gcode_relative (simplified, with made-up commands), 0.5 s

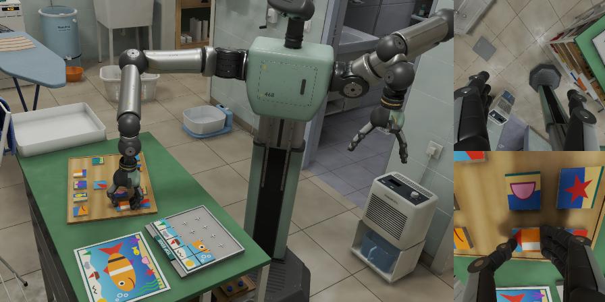R 482 -495 29, 5 -11 -99, -50 86 -12, 40, tips 0 -30 145, 23 27 147, 0 28 147, -23 27 147. L 454 304 382, 0 0 -100, 0 -100 0, 126, tips 0 76 145, 23 -74 147, 0 -74 147, -23 -74 147. Base. Camera 1637 46 1003, -85 -14 -51, -20 98 7

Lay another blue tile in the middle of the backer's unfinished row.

T1 G91 G1 X-0.3 Y0.3 Z-1.1 A0.0 B0.0 C0.0 S18.1
T1 M100 (thumb) 0.0 9.2 -2.1
T1 M100 (index) 0.0 -7.0 -1.1
T1 M100 (middle) 0.0 -9.2 -1.5
T1 M100 (ring) 0.0 -7.5 -1.6
T2 G91 G1 X-0.1 Y0.4 Z0.0
